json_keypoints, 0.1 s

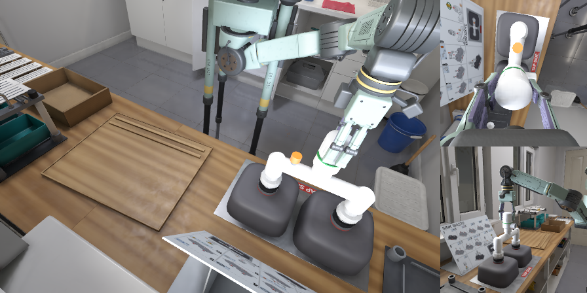R 671 326 312, 0 0 -100, -100 6 0, 56. Base. Camera 1087 167 659, -68 -15 -72, -29 95 7
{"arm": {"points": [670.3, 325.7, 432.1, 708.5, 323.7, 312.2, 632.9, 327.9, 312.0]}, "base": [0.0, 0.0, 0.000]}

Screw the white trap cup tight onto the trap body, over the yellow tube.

{"arm": {"points": [670.3, 325.9, 431.1, 698.3, 308.8, 311.2, 643.1, 342.7, 311.0]}, "base": [-0.1, -0.1, 0.000]}
